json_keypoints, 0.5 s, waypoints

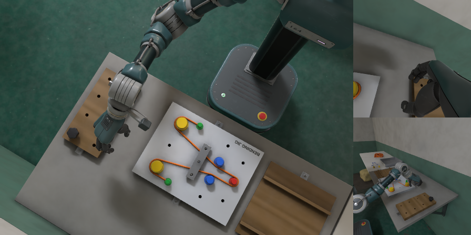R 604 -321 102, 9 19 -98, 94 -34 2, 50, tips 15 15 124, 24 79 125, 6 79 125, -10 40 67, -22 39 59. Base. Camera 622 -97 1184, -16 -9 -98, -50 87 0
{"arm": {"points": [592.7, -343.4, 219.7, 571.0, -309.3, 101.4, 636.6, -332.8, 103.2], "thumb": [14.9, 14.6, 124.4], "index": [23.5, 79.5, 125.2], "middle": [6.3, 79.1, 125.0], "ring": [-10.1, 40.0, 66.5], "little": [-21.6, 39.0, 59.4]}, "base": [0.0, 0.0, 0.000]}

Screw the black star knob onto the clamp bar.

{"arm": {"points": [643.4, -446.9, 216.4, 610.4, -449.1, 95.9, 678.3, -433.3, 97.1], "thumb": [15.0, 14.5, 124.4], "index": [23.6, 79.1, 125.3], "middle": [6.3, 79.2, 124.9], "ring": [-10.3, 40.0, 66.2], "little": [-21.4, 39.0, 59.2]}, "base": [0.0, -0.1, 0.000]}
